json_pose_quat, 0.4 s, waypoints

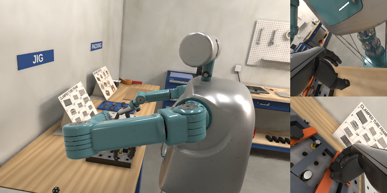R 545 -370 97, 0 0 -100, 97 26 0, 32, tips 16 24 124, 23 70 125, 6 70 125. L 318 62 163, 0 -1 -100, 55 83 0, 54, tips 16 -12 125, 24 -80 125, 6 -81 125. Base. Camera -39 835 733, 33 -89 -30, -92 -37 10
{"right": {"position": [0.545, -0.370, 0.097], "rotation": [0.001, 0.608, 0.794, -0.001], "gripper": 0.032, "thumb": [0.016, 0.024, 0.124], "index": [0.023, 0.070, 0.125], "middle": [0.006, 0.070, 0.125]}, "left": {"position": [0.318, 0.062, 0.163], "rotation": [0.002, 0.289, 0.957, -0.002], "gripper": 0.054, "thumb": [0.016, -0.012, 0.125], "index": [0.024, -0.080, 0.125], "middle": [0.006, -0.081, 0.125]}, "base": [0.000, 0.000, 0.000]}

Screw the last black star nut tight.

{"right": {"position": [0.546, -0.370, 0.097], "rotation": [0.001, 0.706, 0.708, -0.001], "gripper": 0.017, "thumb": [0.018, 0.053, 0.114], "index": [0.022, 0.054, 0.121], "middle": [0.005, 0.056, 0.120]}, "left": {"position": [0.319, 0.062, 0.163], "index": [0.024, -0.081, 0.125]}}
